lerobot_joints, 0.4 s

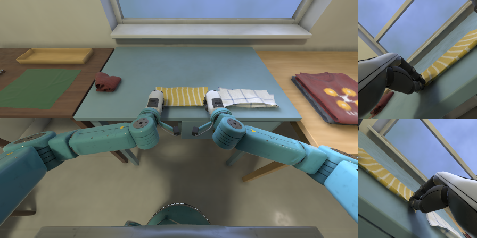R joints 56 37 -69 125 -18 -82 76, 570 -120 811, 58 0 -82, 82 -1 58, 0, tips 17 42 124, 22 51 126, 4 43 124. L joints 65 30 -79 121 -17 -88 81, 570 76 810, 57 0 -82, -82 0 -57, 0, tips 12 -42 124, 22 -47 125, 2 -48 125. Torso joints 168. Base. Head 0 54. Camera 204 0 1209, 58 0 -81, 0 -100 0
{"right_j1.pos": 55.6, "right_j2.pos": 36.7, "right_j3.pos": -69.2, "right_j4.pos": 125.0, "right_j5.pos": -18.5, "right_j6.pos": -81.5, "right_j7.pos": 75.7, "right_grip.pos": 0, "right_thumb_x.pos": 16.6, "right_thumb_y.pos": 42.1, "right_thumb_z.pos": 124.3, "right_index_x.pos": 22.2, "right_index_y.pos": 51.3, "right_index_z.pos": 126.0, "right_middle_x.pos": 4.0, "right_middle_y.pos": 42.9, "right_middle_z.pos": 123.5, "left_j1.pos": 64.5, "left_j2.pos": 30.0, "left_j3.pos": -79.3, "left_j4.pos": 120.9, "left_j5.pos": -17.1, "left_j6.pos": -87.7, "left_j7.pos": 81.0, "left_grip.pos": 0, "left_thumb_x.pos": 12.2, "left_thumb_y.pos": -41.5, "left_thumb_z.pos": 124.4, "left_index_x.pos": 21.6, "left_index_y.pos": -47.1, "left_index_z.pos": 124.6, "left_middle_x.pos": 2.0, "left_middle_y.pos": -48.2, "left_middle_z.pos": 125.0, "t1.pos": 168.2, "forward.pos": 0.0, "left.pos": 0.0, "turn_left.pos": 0.0, "pan.pos": 0.0, "tilt.pos": 54.4}

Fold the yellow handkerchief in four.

{"right_j1.pos": 55.7, "right_j2.pos": 36.6, "right_j3.pos": -69.2, "right_j4.pos": 125.0, "right_j5.pos": -18.2, "right_j6.pos": -81.7, "right_j7.pos": 75.6, "right_grip.pos": 0, "right_thumb_x.pos": 18.6, "right_thumb_y.pos": 72.3, "right_thumb_z.pos": 108.9, "right_index_x.pos": 18.4, "right_index_y.pos": 28.6, "right_index_z.pos": 115.1, "right_middle_x.pos": 4.9, "right_middle_y.pos": 36.4, "right_middle_z.pos": 118.6, "left_j1.pos": 65.4, "left_j2.pos": 29.8, "left_j3.pos": -80.0, "left_j4.pos": 120.6, "left_j5.pos": -16.5, "left_j6.pos": -87.9, "left_j7.pos": 81.5, "left_grip.pos": 1, "left_thumb_x.pos": 18.9, "left_thumb_y.pos": -73.8, "left_thumb_z.pos": 108.4, "left_index_x.pos": 18.1, "left_index_y.pos": -28.4, "left_index_z.pos": 114.9, "left_middle_x.pos": 5.1, "left_middle_y.pos": -38.8, "left_middle_z.pos": 119.5, "t1.pos": 167.8, "forward.pos": 0.0, "left.pos": 0.0, "turn_left.pos": 0.0, "pan.pos": 0.1, "tilt.pos": 54.3}
